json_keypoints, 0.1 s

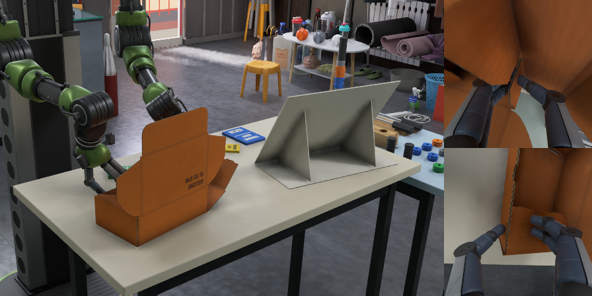R 507 -92 879, 23 33 -91, 86 38 35, 42, tips 0 -30 145, 12 28 146, -12 29 146. L 555 120 843, 56 -28 -78, 11 96 -27, 0, tips 0 6 144, 12 -7 147, -12 -7 147. Base. Camera 1690 -741 1555, -71 60 -38, 63 77 3
{"right": {"points": [479.0, -132.2, 988.5, 480.3, -103.8, 867.9, 533.0, -80.6, 889.7], "thumb": [0.0, -30.1, 145.1], "index": [11.5, 28.1, 146.3], "middle": [-11.5, 29.0, 145.8]}, "left": {"points": [487.9, 154.6, 936.9, 555.7, 130.1, 840.4, 553.4, 110.9, 845.8], "thumb": [0.0, 6.1, 143.6], "index": [11.5, -7.2, 147.3], "middle": [-11.5, -7.0, 146.6]}, "base": [0.0, 0.0, 0.000]}

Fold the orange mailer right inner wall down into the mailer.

{"right": {"points": [480.5, -132.2, 986.2, 481.3, -103.9, 865.7, 533.6, -80.8, 886.9], "thumb": [0.0, -29.8, 145.9], "index": [11.5, 28.2, 146.3], "middle": [-11.5, 28.0, 145.8]}, "left": {"points": [488.4, 154.3, 934.6, 555.3, 129.5, 837.6, 553.0, 110.4, 843.0], "thumb": [0.0, -6.4, 139.0], "index": [11.5, 20.8, 128.3], "middle": [-11.5, 15.3, 133.8]}}
